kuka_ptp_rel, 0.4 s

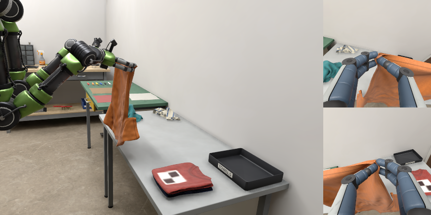R joints -3 -6 139 46 -62 78, 567 -127 1251, 95 5 -30, -1 -98 -18, 0, tips 0 -6 143, 12 7 145, -12 6 145. L joints 5 -5 139 53 -66 74, 569 162 1252, 95 -6 -31, 0 -98 17, 0, tips 0 8 143, 12 -7 145, -12 -7 145. Torso joints 733. Base. Camera 243 -1184 1372, 40 88 -27, 91 -40 5

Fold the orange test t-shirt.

R: PTP_REL {A1 0.04, A2 0.10, A3 -0.16, A4 0.05, A5 0.00, A6 -0.03}
L: PTP_REL {A1 0.01, A2 0.07, A3 -0.23, A4 0.13, A5 0.18, A6 -0.23}
SET_base({forward -37.0, left 7.7, turn_left 0.01})
